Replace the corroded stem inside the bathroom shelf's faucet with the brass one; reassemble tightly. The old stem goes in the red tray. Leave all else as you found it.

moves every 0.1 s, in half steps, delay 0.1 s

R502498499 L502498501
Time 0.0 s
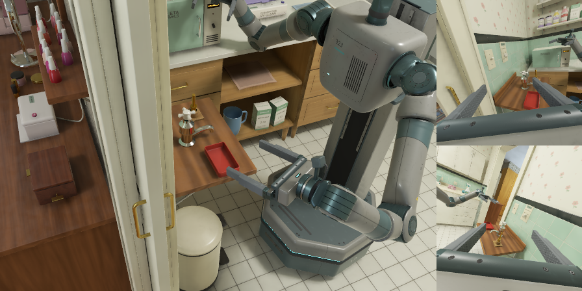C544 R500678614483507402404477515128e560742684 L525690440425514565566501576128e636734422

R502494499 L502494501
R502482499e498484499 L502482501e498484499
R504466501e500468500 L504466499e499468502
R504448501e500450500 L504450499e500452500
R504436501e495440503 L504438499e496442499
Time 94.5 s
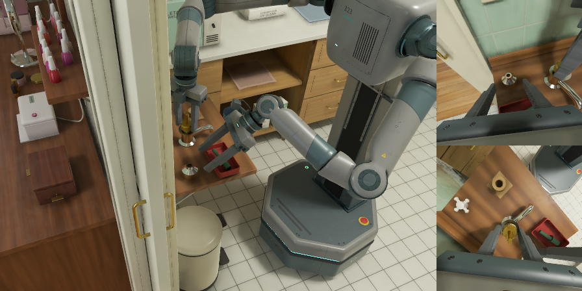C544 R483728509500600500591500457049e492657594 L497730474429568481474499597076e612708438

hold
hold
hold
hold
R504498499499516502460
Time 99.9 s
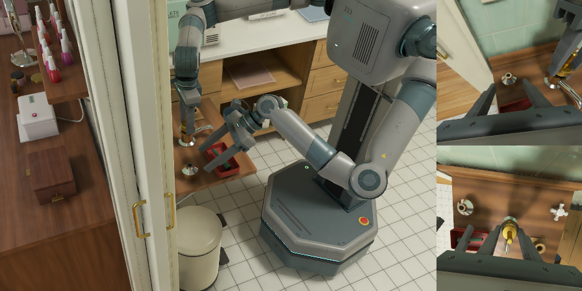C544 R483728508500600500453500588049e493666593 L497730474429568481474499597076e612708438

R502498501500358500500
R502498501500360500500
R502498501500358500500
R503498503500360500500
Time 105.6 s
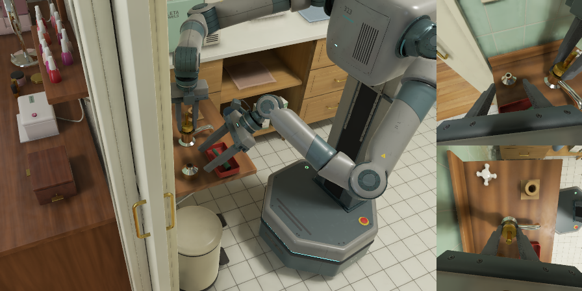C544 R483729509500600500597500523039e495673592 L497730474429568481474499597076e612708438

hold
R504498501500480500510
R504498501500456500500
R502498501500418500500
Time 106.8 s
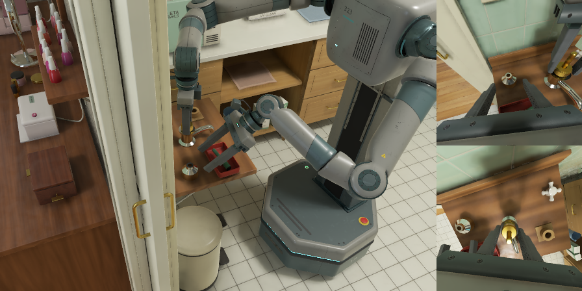C544 R483729509500600500493500600049e493667593 L497730474429568481474499597076e612708438

R502498501500360500500
R502496501500362500500
R502496501500362500500
R502498501500362500500
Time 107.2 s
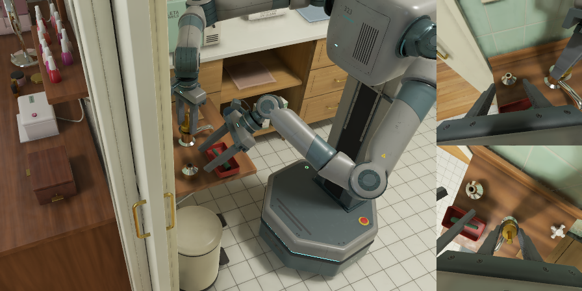C544 R483729509500600500422500563049e493665593 L497730474429568481474499597076e612708438

R504498501502360501500
R502498501500360500500
R502496501500360500500
R502498501500360500500
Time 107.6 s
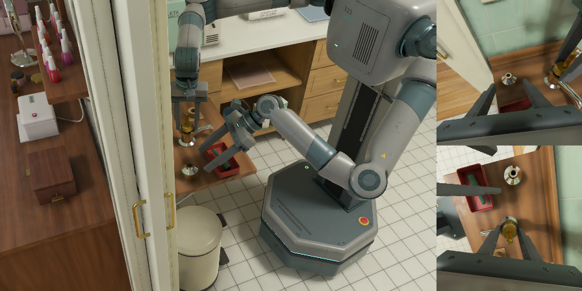C544 R483729509499600500401500486049e492662593 L497730474429568481474499597076e612708438

R502498501502364501500
R504498501502384501500
R502498501501410498500
R502496501501444498500
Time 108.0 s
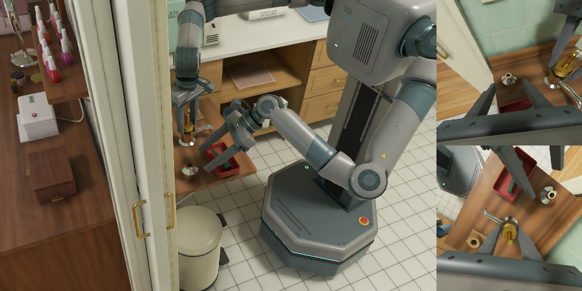C544 R483729509499600500441500420049e492660593 L497730474429568481474499597076e612708438

R502498501
hold
hold
hold
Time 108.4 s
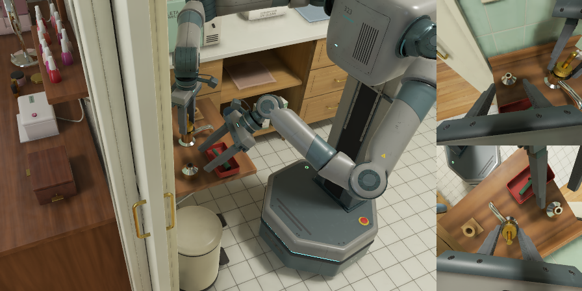C544 R483729509500600501462501407049e492660593 L497730474429568481474499597076e612708438

R502498501499520502460 L487512496498500499500
R502498501498542501460 L471526492e487496509
R500498500498572501460 L456540488
R500498500498592499490 L450546484
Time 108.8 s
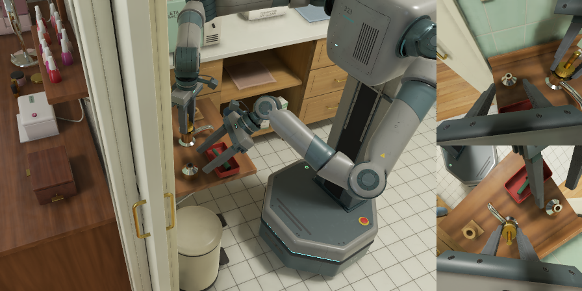C544 R483729509500600500453500411040e492660593 L495732473429568481474500597076e611708439

R500498500498606499490 L452546487
R500498500498612501490 L458540488
R501498502499612502500 L473524493
R501498502499610502500
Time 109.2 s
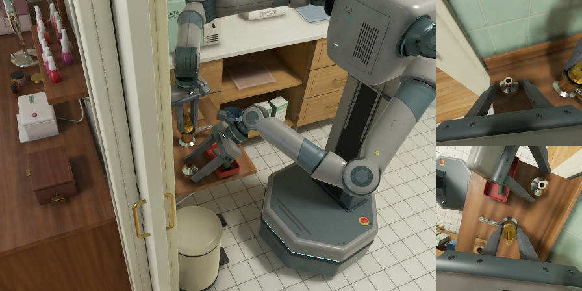C544 R483729508500600500413500451040e492662593 L487740471429568481474500597076e608708442

R501498502500598500500
R501498502500584500500
R502498501500570500500
R502498501500560500500
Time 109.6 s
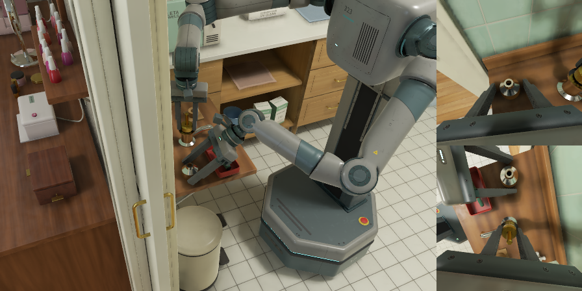C544 R483729508500600500400500509040e493663593 L485742470429568481474500597076e607709443

R502498501500556500500
R502498501500554500500
R501498502500554500500
R501498502500552500500
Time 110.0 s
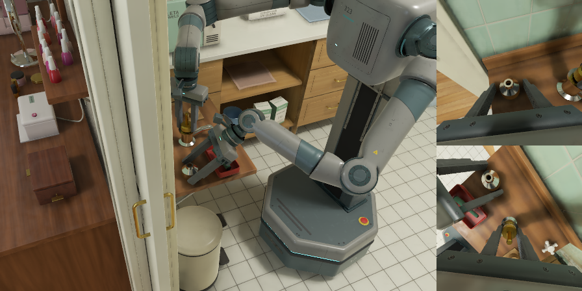C544 R483729508500600500409500542040e493664593 L485742470429568481474500597076e607709443

R503498503500552500500
R504498501500552500500
R504498501500552500500
R504498501500552500500
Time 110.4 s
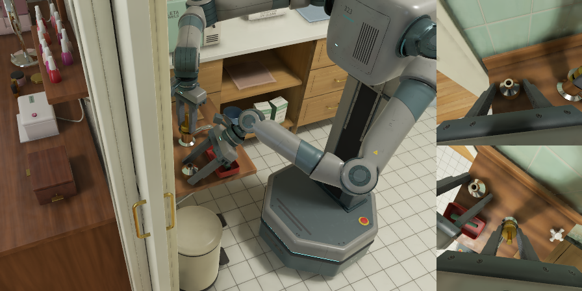C544 R483729508500600500427500568040e493665593 L485742470429568481474500597076e607709443

R504498501500552500500
R504498501500552500500 L502498501
R504498501500554500500
R504498501500554500500
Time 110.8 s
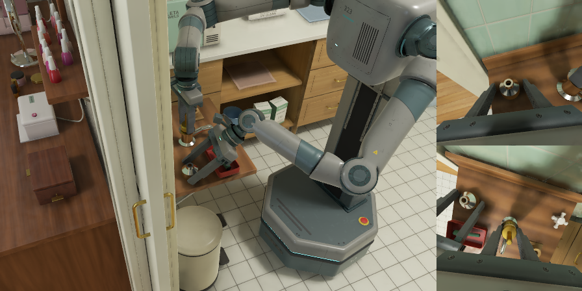C544 R483729508500600500451500587040e493666593 L485742470429568481474500597076e607709443

R502498501500498500500
hold
hold
hold
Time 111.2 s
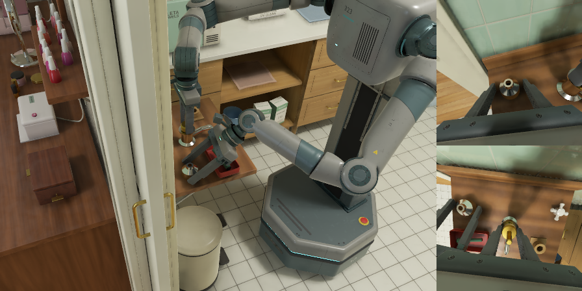C544 R483729509500600500460500592041e493667593 L485742470429568481474500597076e607709443

hold
R504498501500498500532 L502498501500500500460
L502498501500500500460
L502498501500500500460
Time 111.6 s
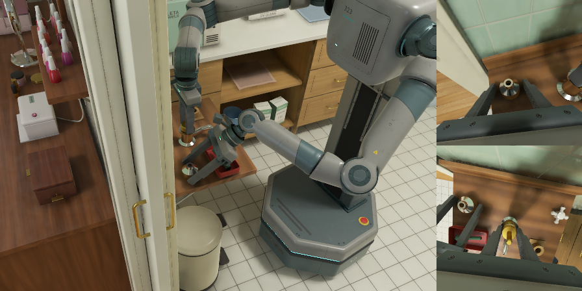C544 R483729509500600500457500590049e493667593 L485742470429568481474500597074e607709443

L502496501500500500490
R502496501 L502496501500500500490
R502480501 L502496501500500500490
R502454501
R498424508497498503500
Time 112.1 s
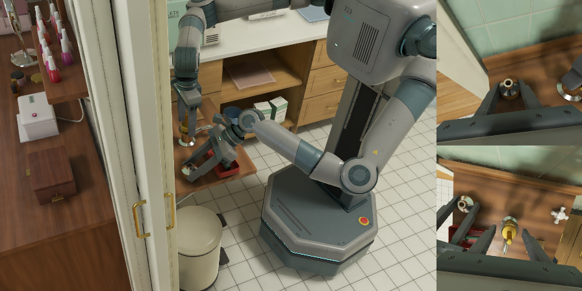C544 R483729509500600500456500590072e493667593 L485742470429568481474500597052e607709443

R491404516494494507500
R477408537488488513500 L503480503
R461424558482480520500 L503456505
R453450572477474525500 L500424523499506502500
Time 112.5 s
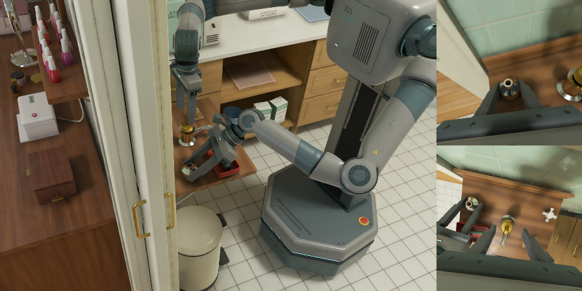C544 R481715511497600497454501589072e492660597 L485741470429568481474500597052e607708443

R448470577474472528500 L495402546500510500500
R451494572474470528500 L492390573500516500500
R454514568474470528500 L490388589500518500500
R458532563474470528500 L490394597500520500500
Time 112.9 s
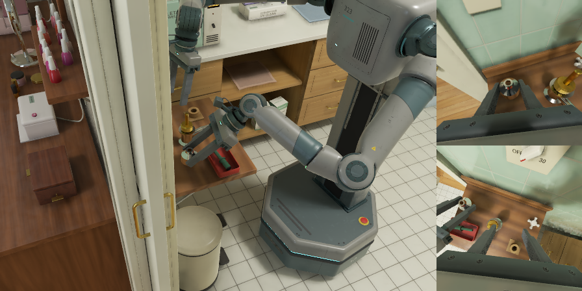C544 R473709523483597481440505580072e492659619 L484727477428568484479500598052e602703442

R459542559474472528500 L490398605500522500500
R461550558474472528500 L490408611500522500500
R464556556474472528500 L491420616500522500500
R464562554472470527500 L491454599500518500500
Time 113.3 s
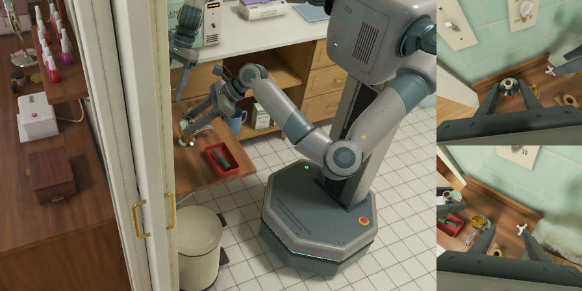C544 R465715534473589462426506567072e498664642 L482710494427568493491500600052e591695446

R467564553472470527500 L495494571500512500500
R470558548476474527500 L498520539
R477548539480480521500 L502518515502504501500
R487530523488488515500
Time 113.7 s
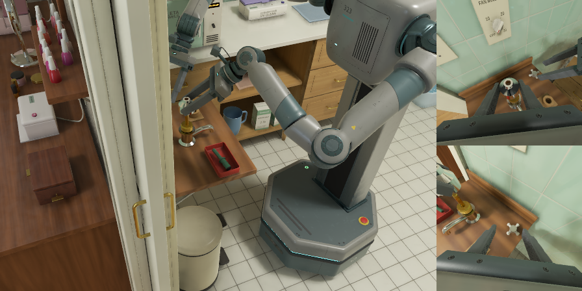C544 R458727543468576444415502553072e507668661 L480706508427568499499501600052e585693452

R494516513 L504500499
R499504504497498503500
R502500501
hold
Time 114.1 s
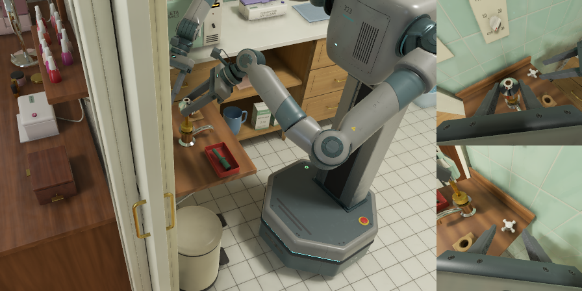C544 R456731546466571438412499548072e511669666 L481707509427568500500500600052e586693453

hold
L502512499
L502532499499498502500
R501506490 L502554499e516526502
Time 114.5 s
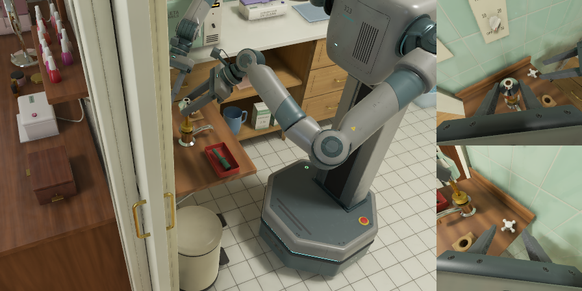C544 R456731547466571438412500548072e511669666 L480707509427568500500500600052e586694453

R496522478 L502564499
R489538464501502498500e480522459 L502568499
R483546458e478530450 L502572499
R481544457 L502560499
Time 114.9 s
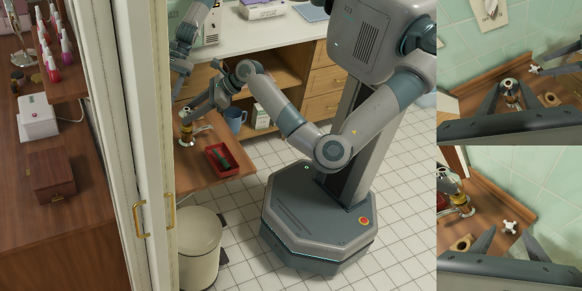C544 R455734544466571438412500548072e509671663 L480718509426567499499500600052e589699453

R483542462 L504548499
R488528474 L504526499
R495514486 L504512499
hold
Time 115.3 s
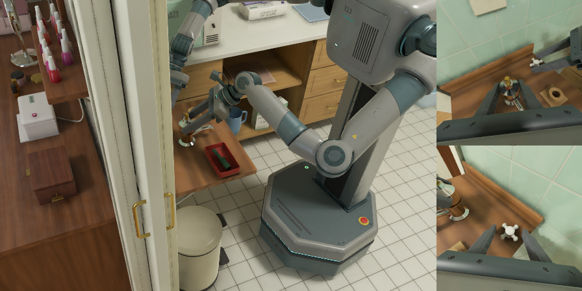C544 R452742537466571438412501548072e507676656 L480727509426567499499500600052e592703454

R502498499
hold
hold
hold
hold
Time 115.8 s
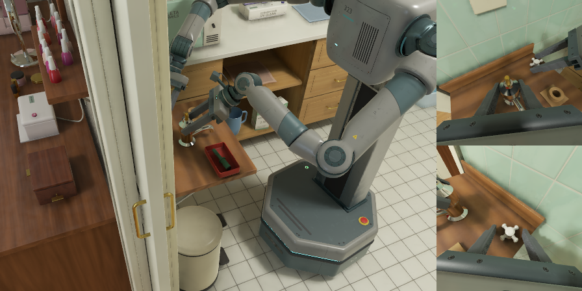C544 R452742536466571438413500549072e506677655 L480727509426567499499500600052e592704454

R502496499
hold
hold
R502496499
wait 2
R502498499500500500460 L502500501500500500538
R502498499500500500460
R502498499500500500460
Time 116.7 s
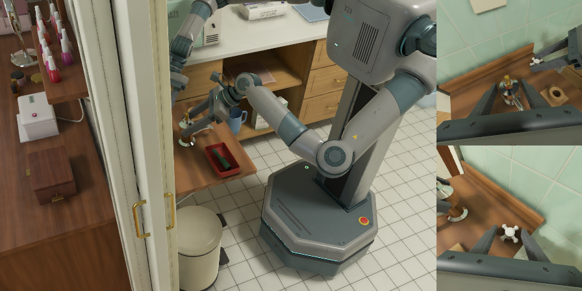C544 R452742536466571438413501549051e506677655 L480728509426567499499500600082e592704454

R504496501500500500490
R504490501499500502490 L508492500
R504470501499500502490 L525478499
R505446497 L545462496
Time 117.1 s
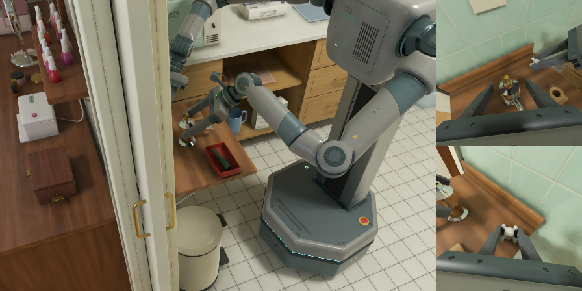C544 R452742536466571438413500548046e506676655 L481727509426567499499500600090e592704454

R514420487500498500500 L564446485
R530408473500496500500 L579440468
R550408454500494500500e483474481 L587442441
R567416438500492500500e478480467 L590450423
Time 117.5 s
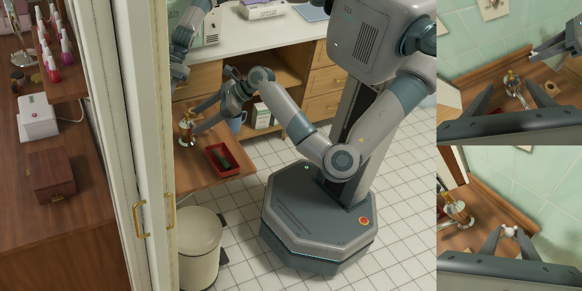C544 R454729534466571438412500548046e506673656 L491719506426567500499500600090e595703449

R577422426500490500500 L589454410
R581424423500490500500 L585460411
R581424423500490500500 L571466424
R581426425500490500500 L555474445
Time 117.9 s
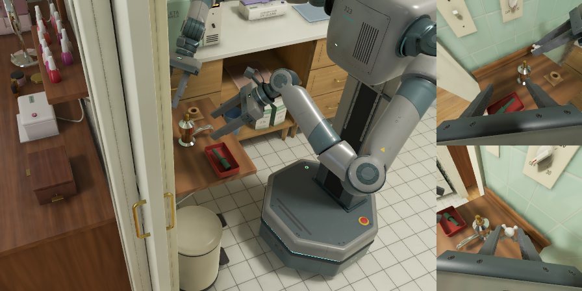C544 R466716522470571436410500543046e502670650 L506711491426567500499500600090e607700435

R581430425500488500500e472486430 L531486469
R575446431500490500500
R556480447500492500500
R536510468 L502498499
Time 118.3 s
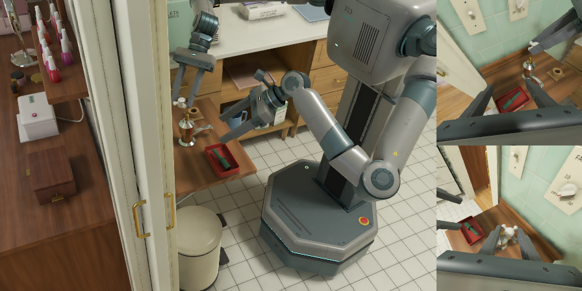C544 R479705509474571434407500537046e497668639 L511709486426567500500500600090e613698429

R516520486
R509512496
hold
hold
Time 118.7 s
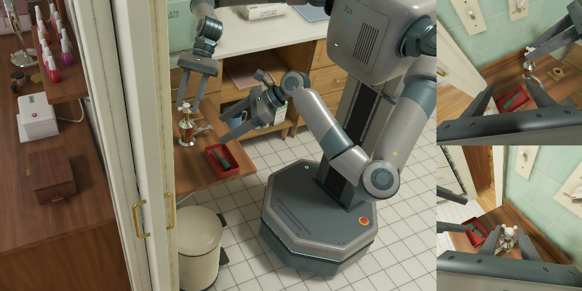C544 R482708506475571434407500536046e497670635 L511709486426567500499500600090e613698429

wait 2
R500510500502500499500
R500522500503498497500
R501532498
R502532499
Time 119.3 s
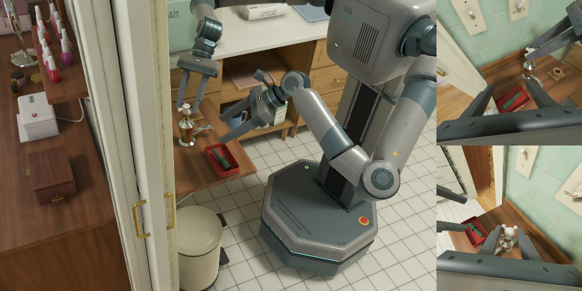C544 R482710506475572435407501536046e497671635 L511709486426567499499500600090e613698429

R504528499
R502522499
R502510499
hold
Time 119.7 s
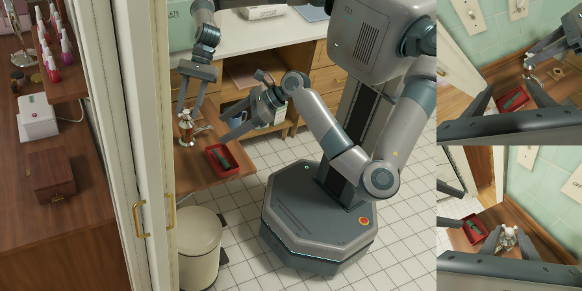C544 R482715506476572435407501535046e498673635 L511709486426567499499500600090e613698429

R502502501
hold
hold
R502498501500500500500
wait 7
R502498501500500500540
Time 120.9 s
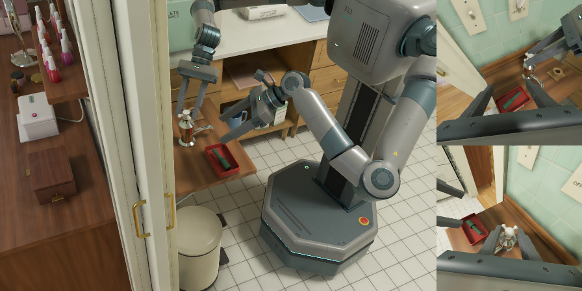C544 R482715506476572434406501535046e498674635 L511709486426567499499500600090e613698429

R502498501500500500540
R502498501500500500535
hold
R505494504
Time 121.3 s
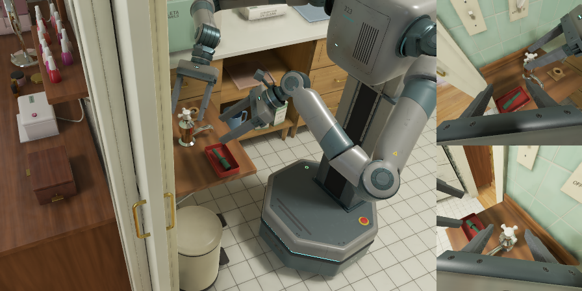C544 R482715506476572434406501535090e498674635 L511709486426567499499500600090e613698429

R510480517502500501500
R517460536
R521438560
R524422577
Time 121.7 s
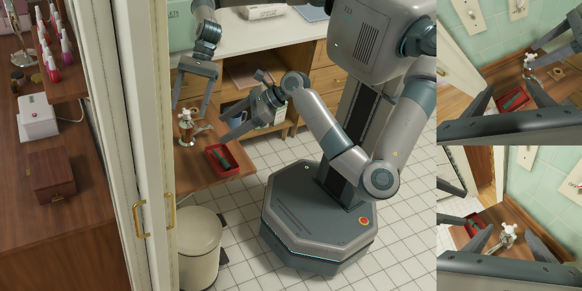C544 R483712510476572435407501536090e498672637 L511709486426567500499500600090e613698429

R522414593
R523416598500500500500
R518426586
R515444566
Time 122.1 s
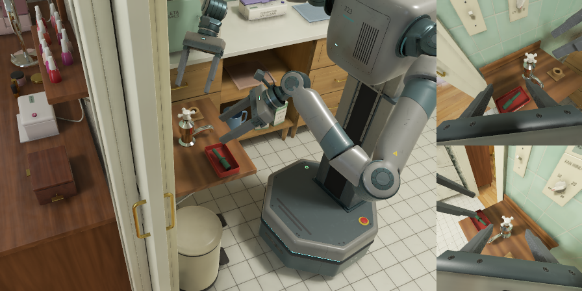C544 R487698525476572435407501536090e501664651 L511709486426567500499500600090e613698429

R508466538
R506484516
hold
hold
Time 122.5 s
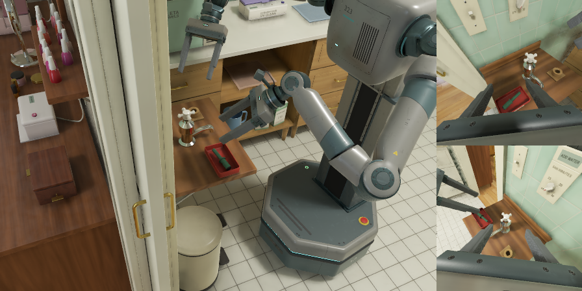C544 R488692532476572435407501536090e504659659 L511709486426567500499500600090e613698429

hold
hold
hold
hold
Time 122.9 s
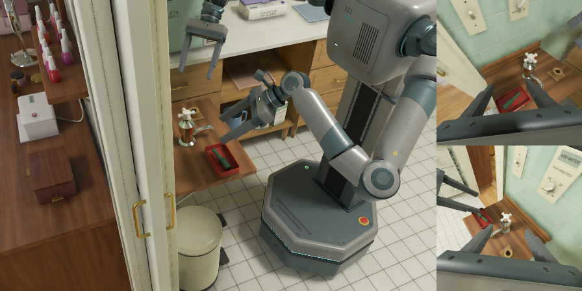C544 R488692532476572435407501536090e504659659 L511709486426567499499500600090e613698429

hold
hold
hold
hold
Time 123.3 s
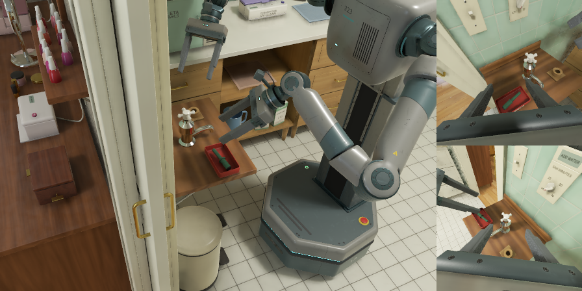C544 R488692532476572435407501536090e504659659 L511709486426567499499500600090e613698429

done
